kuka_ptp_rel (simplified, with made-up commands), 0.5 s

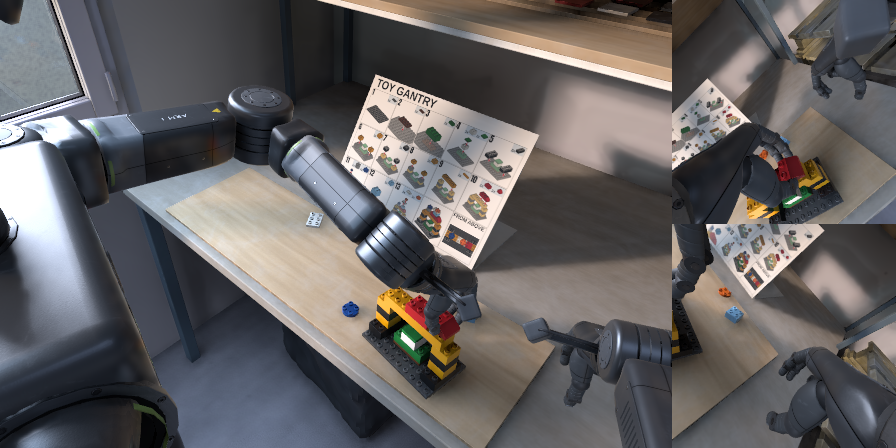R joints 73 44 -85 80 76 -44 4, 582 -205 89, 0 0 -100, 83 55 0, 54, tips 14 12 124, 23 80 125, 6 81 125, -10 40 66, -21 39 59. L joints 83 10 -96 99 43 -87 97, 469 -49 140, 3 -1 -100, -100 -6 -3, 26, tips 15 -24 125, 25 -65 126, 6 -66 125, -10 -43 56, -22 -41 51. Torso joints 353. Base. Camera 73 -343 705, 43 64 -63, 83 -56 0

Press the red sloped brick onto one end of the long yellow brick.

R: GRIP(53.6)
L: PTP_REL {A1 -1.12, A2 1.08, A3 -0.04, A4 0.85, A5 -1.25, A6 0.04, A7 2.14}
L: GRIP(11.0)
